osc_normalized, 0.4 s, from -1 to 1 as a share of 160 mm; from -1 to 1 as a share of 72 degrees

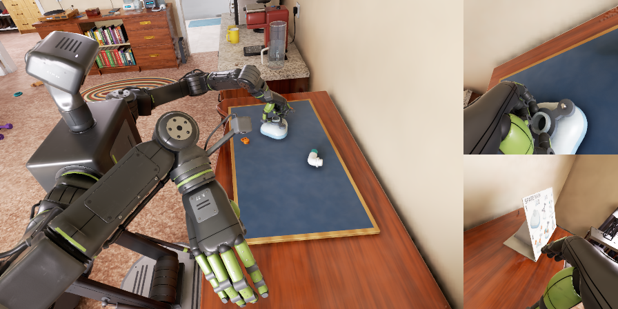R 422 -390 1218, 35 -14 -93, 14 -97 20, 96, tips 15 -12 123, 21 106 124, 4 106 125, -13 107 122, -28 104 102. L 578 262 1020, -3 -2 -100, -93 -36 3, 20, tips 17 -22 106, 17 -71 105, 6 -44 74, -10 -40 66, -21 -39 60. Base. Camera 421 -602 1619, -2 75 -66, 100 -4 -9

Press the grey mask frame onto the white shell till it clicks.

[-0.011, -0.004, 0.003, 0.000, 0.000, 0.000, -1.00, 0.000, 0.000, 0.000, 0.000, 0.000, 0.000, 0.000, 0.000, 0.000, 0.000, 0.000, 0.000, 0.000, 0.000, 0.000, -0.012, -0.004, -0.084, 0.000, -0.004, -0.005, 0.52, 0.000, 0.000, 0.000, -0.004, -0.007, 0.006, 0.000, 0.000, 0.000, 0.000, 0.000, 0.000, 0.000, 0.000, 0.000, 0.000, 0.000, 0.000]
